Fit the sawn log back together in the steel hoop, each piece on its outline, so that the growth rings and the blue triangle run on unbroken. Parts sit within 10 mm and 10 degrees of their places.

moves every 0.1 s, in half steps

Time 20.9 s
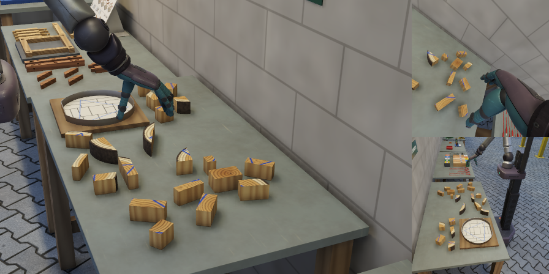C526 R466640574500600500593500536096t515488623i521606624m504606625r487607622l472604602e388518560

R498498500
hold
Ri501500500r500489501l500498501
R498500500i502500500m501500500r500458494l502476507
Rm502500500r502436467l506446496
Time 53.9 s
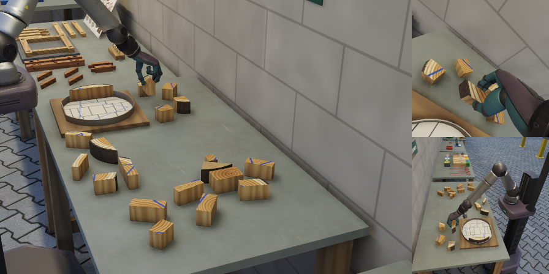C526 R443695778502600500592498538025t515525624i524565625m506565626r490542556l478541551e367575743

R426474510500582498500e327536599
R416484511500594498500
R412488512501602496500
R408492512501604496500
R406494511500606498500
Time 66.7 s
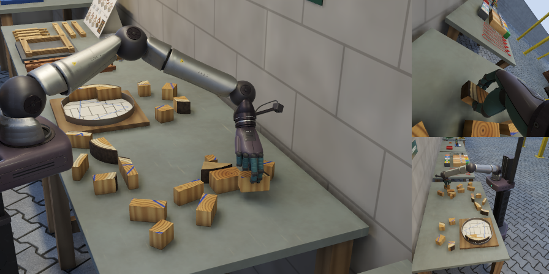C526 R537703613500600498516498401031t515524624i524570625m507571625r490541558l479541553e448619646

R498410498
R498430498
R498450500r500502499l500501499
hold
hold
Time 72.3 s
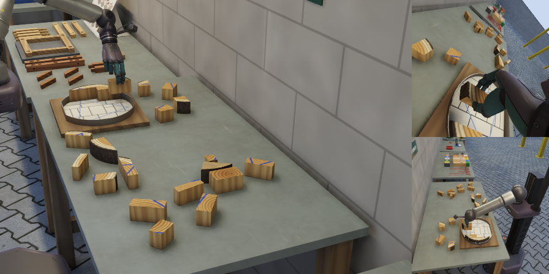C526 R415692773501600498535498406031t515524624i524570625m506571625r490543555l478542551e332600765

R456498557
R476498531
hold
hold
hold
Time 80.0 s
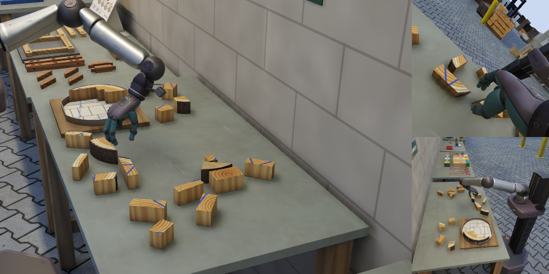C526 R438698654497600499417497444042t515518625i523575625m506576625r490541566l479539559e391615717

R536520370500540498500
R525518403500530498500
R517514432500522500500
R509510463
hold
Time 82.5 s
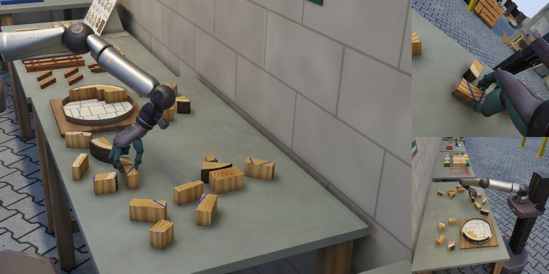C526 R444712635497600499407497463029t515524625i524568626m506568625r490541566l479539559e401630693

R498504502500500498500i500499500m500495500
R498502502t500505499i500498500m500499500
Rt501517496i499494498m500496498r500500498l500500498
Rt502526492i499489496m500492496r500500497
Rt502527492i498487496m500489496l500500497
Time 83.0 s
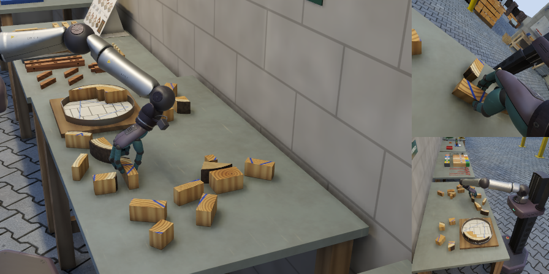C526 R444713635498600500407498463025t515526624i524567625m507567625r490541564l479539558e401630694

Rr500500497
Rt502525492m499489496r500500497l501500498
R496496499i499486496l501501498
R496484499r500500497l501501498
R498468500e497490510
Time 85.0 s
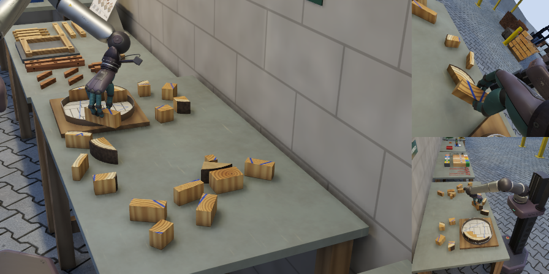C526 R415692696499600498451498413025t515526624i524566625m506567625r490543556l478541551e356598748

R420500655500450502500
R420500655500448500500
R422498655500448500500
R422498655500448500500
R422498655500450502500
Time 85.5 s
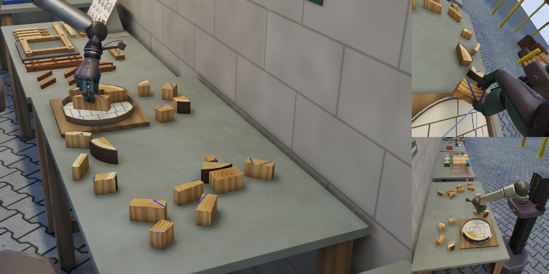C526 R401692724500600497481497402025t515526624i524566625m506567625r490543556l478541551e329593756

R422500655502450502500
R422500655502448500500
R422498655502448500500
R421498653500450500500
R428498640500454500500t504525492
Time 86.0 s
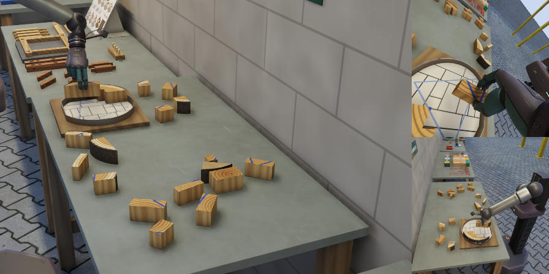C526 R385692758501600497519497402025t515526624i524566625m506567625r490543556l478541551e310593757

R437498621500460500500
R453498590502470500500
R467498562502478500500
R481498534
hold
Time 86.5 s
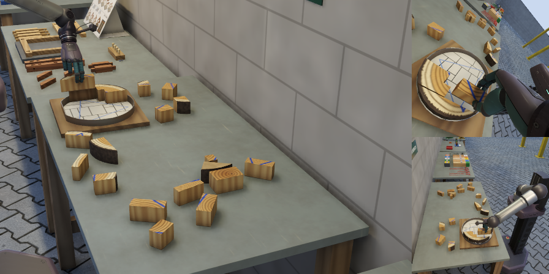C526 R377692774501600498536497407025t516526624i524566625m506567625r490543556l478541551e302595757

hold
R498498500
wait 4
R499498496
R501498494
hold
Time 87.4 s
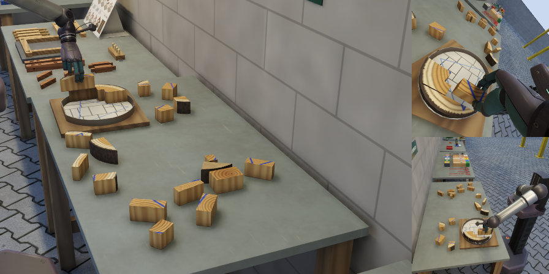C526 R377692774501600498537498407025t516526624i524566625m506567625r490543556l478541551e302595757

hold
hold
hold
R498510498
R500520500500498500500e496520512
R500530500
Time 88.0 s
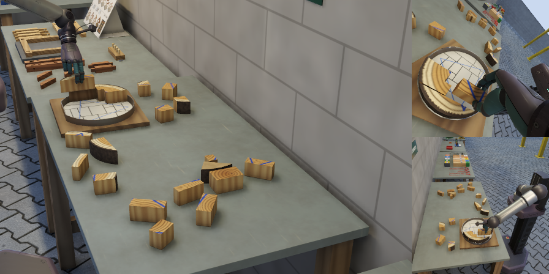C526 R377694774501600498537497407025t516526624i524566625m506567625r490543556l478541551e302596757

R500532502
R501528504
R505522507
R507514505504500501500
R508512501510500503500
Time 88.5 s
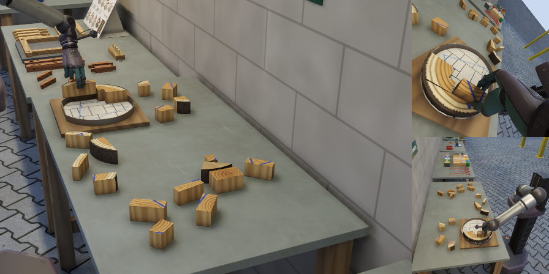C526 R378699776501600498537498407025t516526624i524566625m506567625r490543556l478541551e303600760

R509514491519500507500
R508520483529500512500
R509526479538500515500
R507526479542500518500
R507524481536500515500
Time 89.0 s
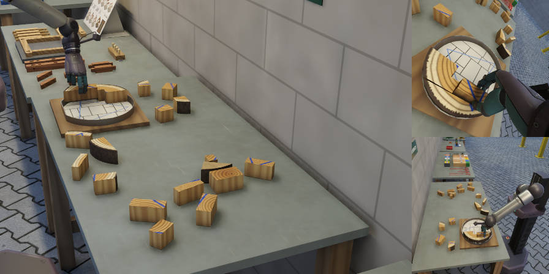C526 R379704774493598517537518409025t516526624i524566625m506567625r490543556l478541551e309593757

R504520484527500510500t502519495i498489497m500492497
R501514490515500506500t500506499i499496499m500497499
R499508494t500499500i500501500m500501500
R501502496504500501500t500497500i500503500m500503500
Rt500496500i500505500m500505500
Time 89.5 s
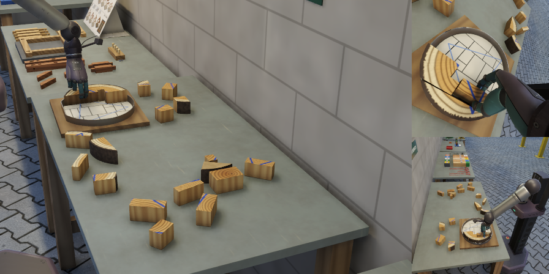C526 R380707773488595528536531412029t516524625i524568626m506568625r490543556l478541551e314589755

R498492498506500501500
R498484500508500503500m500501500
R495484505
R492486513
R492492517t501499499
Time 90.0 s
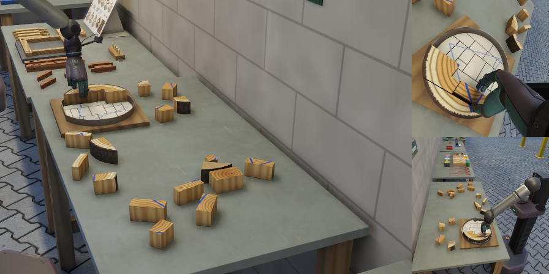C526 R379705774487594532535534413035t516521625i524572625m506571625r490543556l478541551e314587753

R492496515t500500499r500499502l500499501
R495498509m500501500r500498504l500499503
Rt499501500r500496505l500499503
Rr500498506l501499505
hold
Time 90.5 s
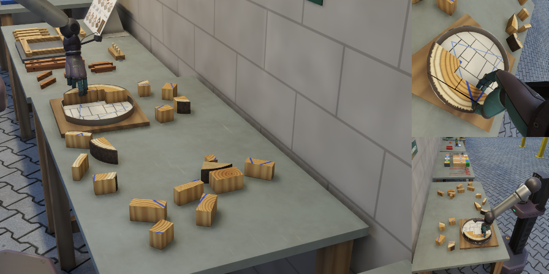C526 R378704776487594532535534413035t516522624i524572625m507572625r490540561l478540555e313587753

Rr500501503l501499504
Rl500500502
R500496498r500500501l500500501
R500482500488500496500
R500468498475500491500t500493500i500506500m500506500r500500501
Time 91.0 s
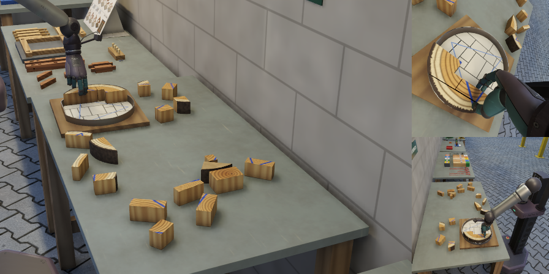C526 R378703776488595529535531412035t515522624i524572625m507572625r490540564l479539558e313587753

R504460488466502485500i500507500m500507500r500500501l500500501
R513460467460502482500r500500501
R530470431458506482500i500502500r500500501
R547484395460508484500
R559492365469510488500
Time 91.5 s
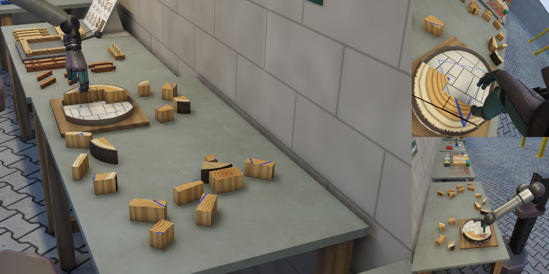C526 R384698765499600503535503406049t515515624i524579626m507579625r490540566l478539559e307593757

R568496346483512494500
R571498338492512497500
R571498334498512500500
R569498334500512500500
R569498334500512500500
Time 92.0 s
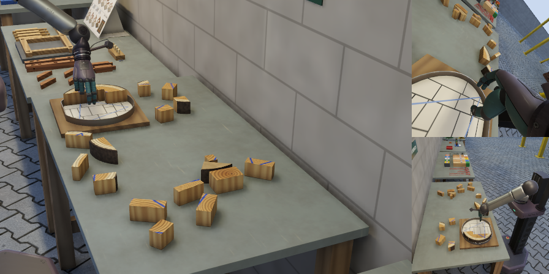C526 R398698733500600498527498404049t515515624i524579626m507579625r490540566l478539559e317591756

R569498334500512500500
R571498336500512500500
R571498334498512498500
R571498334498512498500
R571498334498512498500
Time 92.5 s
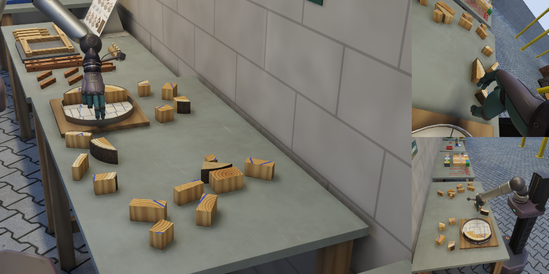C526 R412698701500600498519498402049t515515624i524579626m507579625r490540566l478539559e337590752

R569498334500512500500
R569498334500512500500
R569500334500512500500
R571500334500510498500
R571500334500512498500
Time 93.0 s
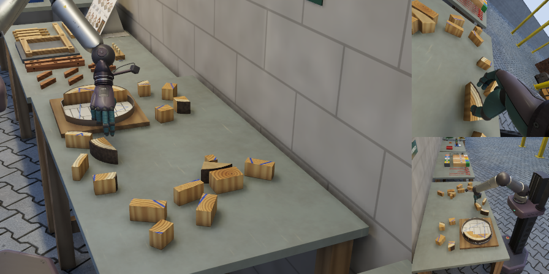C526 R426698669500600498511498401049t515515624i524579626m507579625r490540566l478539559e361592740

R571498334498512498500
R571498334498512500500
R571498336498512500500
R569500336500512500500
R569498336500512498500
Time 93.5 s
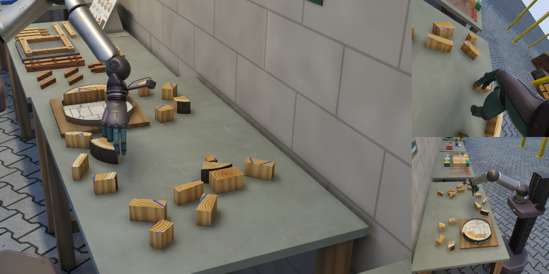C526 R440698637499600498503498400049t515515624i524579626m507579625r490540566l478539559e382597720

R569498334500512498500
R571498336500510498500
R569500336500510500500
R569504336498512500500
R567508338498512498500
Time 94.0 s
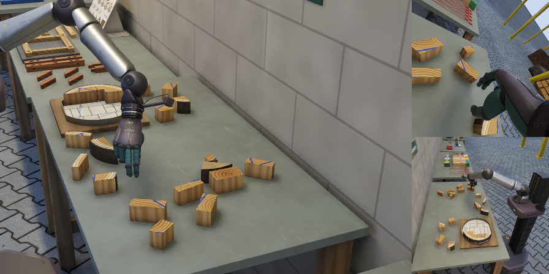C526 R455698605499600498495498400049t515515624i524579626m507579625r490540566l478539559e396607693

R561516353500510498500
R554518372500508498500
R539518404500506498500
R527514435
R515508466
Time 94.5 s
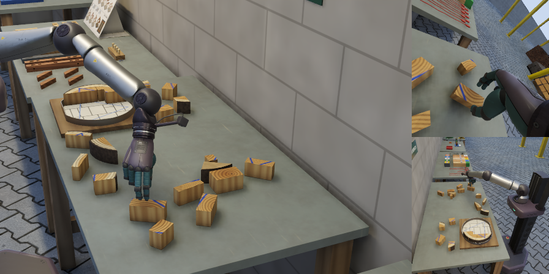C526 R464702583499600498490498401049t515515624i524579626m507579625r490540566l478539559e400623668

hold
hold
hold
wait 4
R495496503
hold
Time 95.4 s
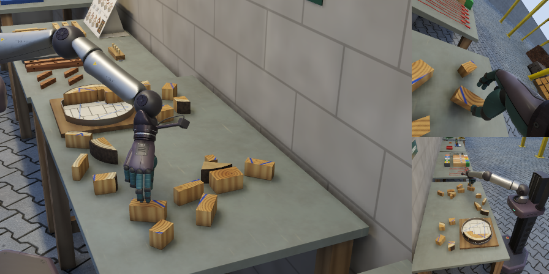C526 R464702582500600498490498401049t515515624i524579626m507579625r490540566l478539559e400625666

hold
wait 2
R498506502500502500500
R498518502
R498532502
R500542502t500505500i500495500m500495500
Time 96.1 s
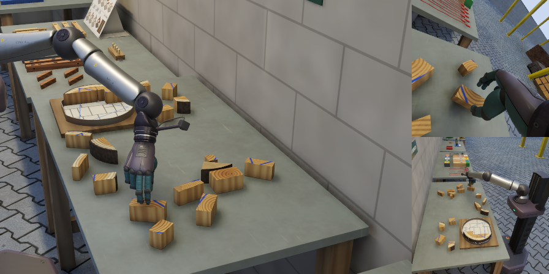C526 R464704582500600498489498401049t515515624i524579626m507579625r490540566l478539559e400626666

R498544502
R498540502i500495500m500495500
R498532500t500504500i500494500m500495500
R498520500i500494500m500495500
Rt500503500i500494500m500495500
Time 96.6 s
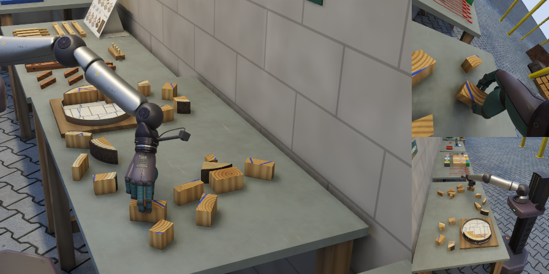C526 R465712582499600498489498401035t515521624i524571626m507571625r490540566l478539559e400631665

Rt500498500i500499500m500495500
R498502502t500505499i499497499m500499499
Rt501515497i499493498m499495498r500500498l501500498
Rt502525494i499489497m499492497r500500497
Rt502526493i499488496m499490496l501500497
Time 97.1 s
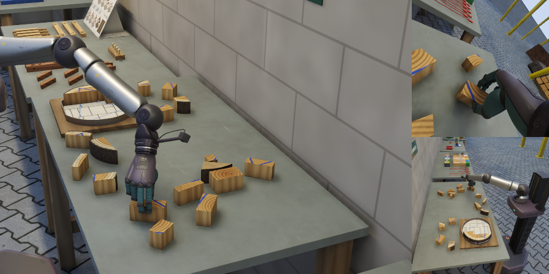C526 R465713582500600498489498401032t515522624i524569625m506569625r490540564l479539558e400632664

Ri498486496m500489496r500500497
Rt502525493r500500497l500500498
R498496502l500500498
R498484502r500500497l500501498
R495468503
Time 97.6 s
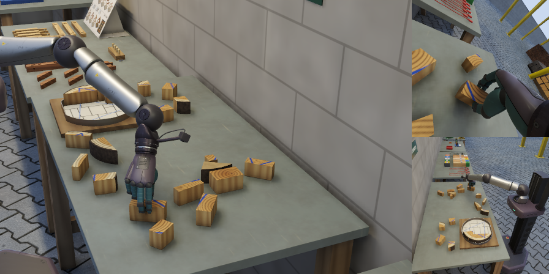C526 R465712582499600498489498401031t515522624i523568625m506569624r490540560l479540554e400631665

R490444517r500501497l500501498
R483424538498498500500
R467412576498496500500
R452412615500492500500r499501498l500501498
R438424645500490500500
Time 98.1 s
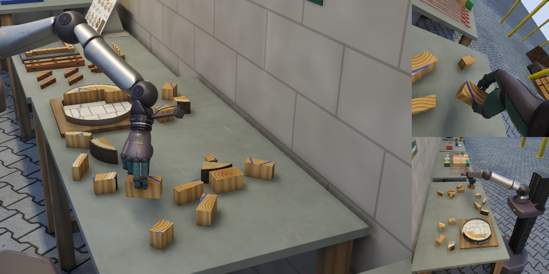C526 R460698595500600498492498400031t515522624i523568625m506569624r490542557l478541552e399616677

R430440660500488500500
R427464666500488500500
R427482668502488500500
R427494668502488502500
R427496666500488502500
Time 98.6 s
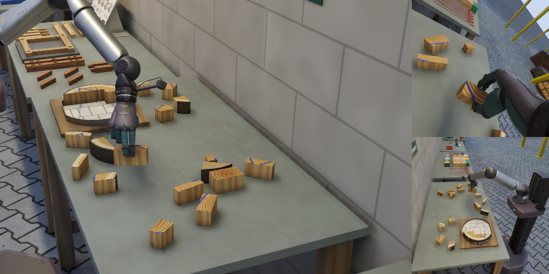C526 R447692627501600498500498400031t515522624i523568625m506569624r490542556l478542551e389598706

R427498666500488502500
R429498666500488500500
R429498666500488500500
R429500666502486500500
R429500666502486502500
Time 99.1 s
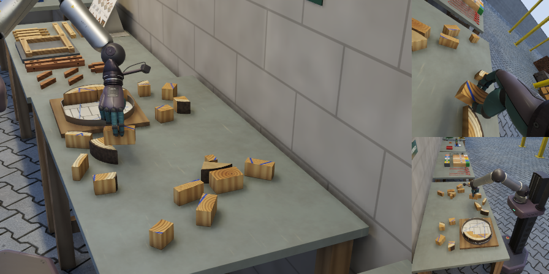C526 R434692660501600498509498400031t515522624i523568625m506569624r490542556l478542551e371591730

R429500666502488502500
R429500666500488502500
R429500664500488500500
R429498664500488500500
R429498664502488500500
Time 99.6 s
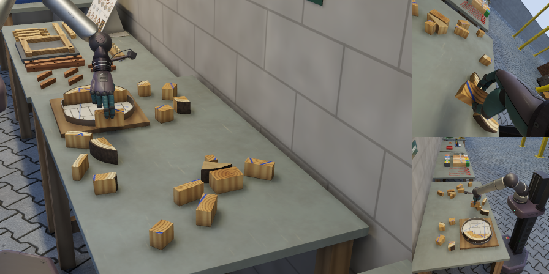C526 R420692694501600497517497402031t515522624i523568625m506569624r490542556l478542551e348589746

R429498664502488502500
R431500664502488502500
R431500664500486500500
R431500664500486500500
R431498664500486500500
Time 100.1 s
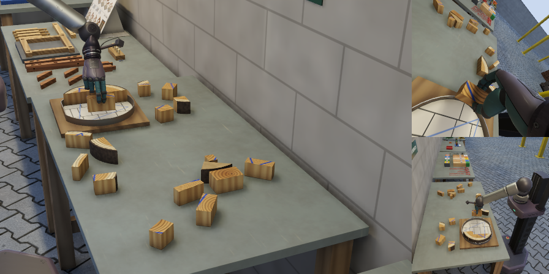C526 R407692727501600497526497403031t515522624i523568625m506569624r490542556l478542551e326589754

R431498664502488502500
R431498664502488502500
R431498662502488500500
R435498649500488500500
R444500628500490500500
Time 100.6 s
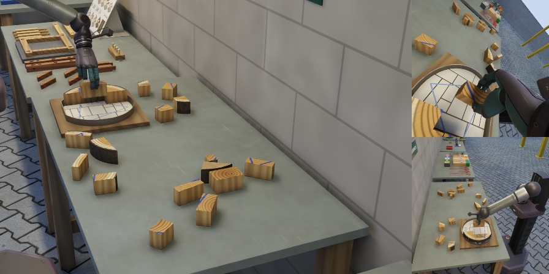C526 R394692759501600497534497406031t515522624i523568625m506569624r490542556l478542551e313593757

R457500595500492500500
R471498565
R483498536
hold
hold
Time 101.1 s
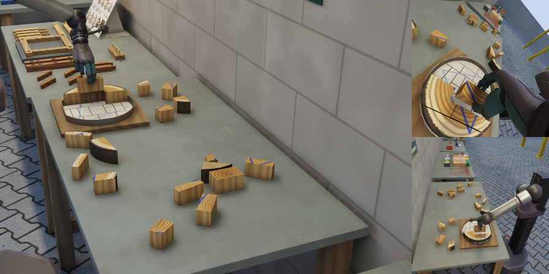C526 R389692770501600497536497407031t515522624i523568625m506569624r490542556l478542551e309596759

hold
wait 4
R501498494
hold
hold
hold
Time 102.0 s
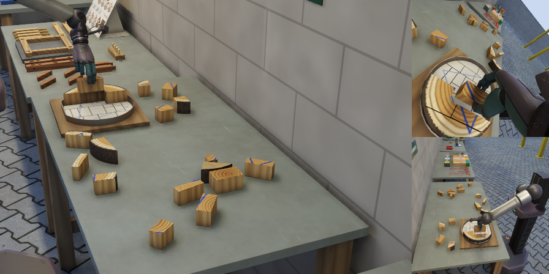C526 R390692769501600498536497407031t515522624i523568625m506569624r490542556l478542551e310596759

hold
R501506496506498503500
R501516494513498506500
R504530488523498509500
R506542483533500513500t503526493i499487497m499489497r500501500
R511548481538500515500
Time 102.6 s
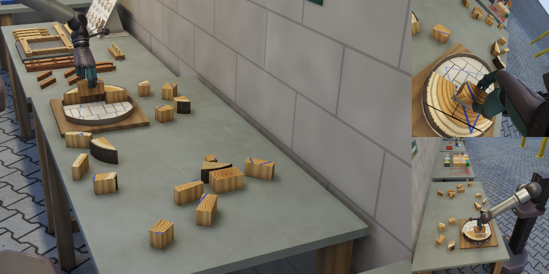C526 R390696769497600507537508407031t515522624i524568625m506569625r490542556l478542551e313593757

R512548486538500515500
R511544491531500512500
R508540497521500507500t502519495i499489497m500491497
R504530501514500504500t501506499i500496499m500497499
R502520500t500499500i500501500m500501500
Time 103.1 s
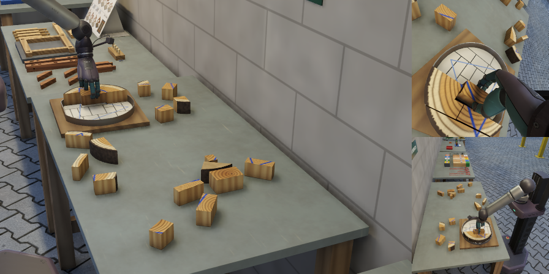C526 R392705768489596527536529411032t515522624i524569626m506569625r490542556l478542551e322590755

R500510498t500497500i500503500m500503500
R501502496t500496500i500505500m500505500
R500492498t500495500i499507500m500506500r500500503l500498504
R498486500i499505500m500504500r500499504l500499503
R495484509t500497500i500502500r500498507l501498506
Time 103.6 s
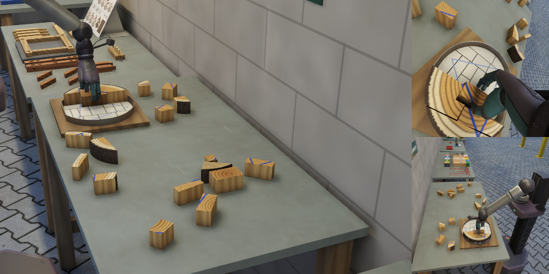C526 R392706769489595528535530411044t515517624i524577626m506576625r490542559l478540553e323590755

R491488519r500499504l501499504
R491492521t500499500i500499500r500501504l500500503
R492496517t500501500r500500502l500500502
R493498509t500502500r500500502
hold
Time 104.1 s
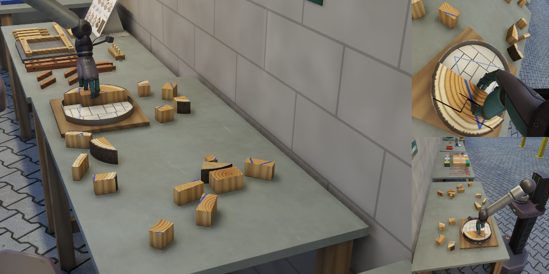C526 R391704772489595528535530411045t515516624i524576626m506576625r490541564l478539558e321590755

Rr500499501l501500501
Rr500499501
hold
Rr500500501
R500496498496500499500
R500484500483500494500
